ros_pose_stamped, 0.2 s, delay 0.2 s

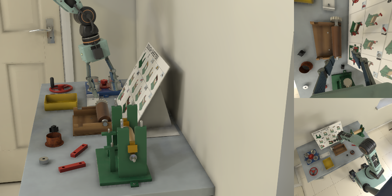R 567 132 158, 22 -1 -98, 94 26 21, 68. Base. Camera 477 -1395 658, 15 93 -33, 99 -16 -1
pose: {position: {x: 0.5671, y: 0.1325, z: 0.1581}, orientation: {x: 0.604, y: 0.790, z: 0.063, w: 0.088}}
gripper: {position: 0.0683}
base: {forward: 0.0000, left: 0.0000, turn_left: 0.000}

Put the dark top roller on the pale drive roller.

pose: {position: {x: 0.5588, y: 0.1749, z: 0.1113}, orientation: {x: 0.700, y: 0.706, z: 0.077, w: 0.075}}
base: {forward: 0.0000, left: 0.0001, turn_left: 0.000}
